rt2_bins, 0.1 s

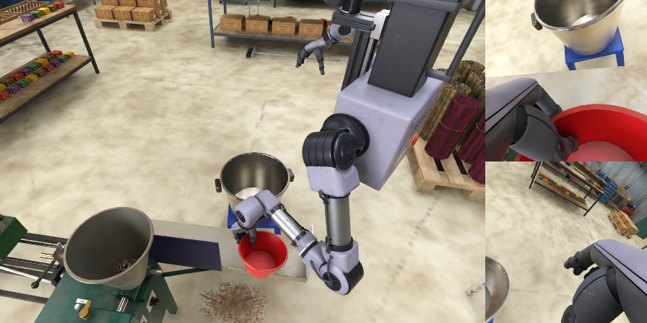R 409 -308 1154, 0 0 -100, 100 0 0, 96, tips 15 -12 123, 26 105 124, 5 106 125, -16 106 122, -40 102 103. L 209 301 736, -42 14 -90, -84 31 44, 0, tips 15 -37 124, 21 -49 125, 5 -50 125, -11 -44 120, -28 -48 109. Base. Camera -155 740 1698, 49 -54 -69, -74 -67 -1

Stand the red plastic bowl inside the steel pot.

0 128 128 128 128 128 128 0 128 128 128 128 128 128 128 128 128 128 128 128 128 128 128 124 124 124 126 129 127 255 128 128 128 128 128 128 128 128 128 128 128 128 128 128 128 128 128 128
